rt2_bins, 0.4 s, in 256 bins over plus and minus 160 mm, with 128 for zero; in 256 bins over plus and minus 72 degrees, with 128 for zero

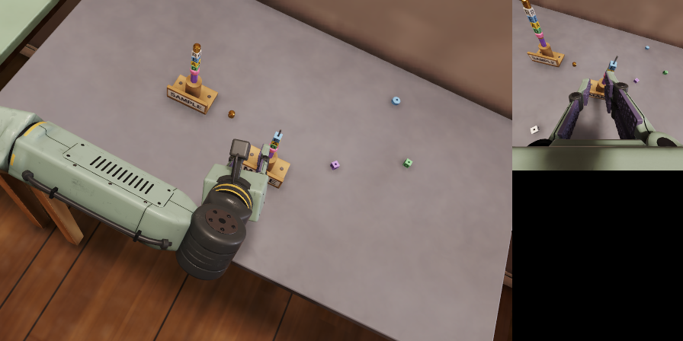R 653 -395 138, 77 -29 -57, -23 -96 18, 24. Camera 310 -287 818, 42 -15 -89, 2 -98 17

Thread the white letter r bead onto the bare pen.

0 114 186 97 125 131 156 205
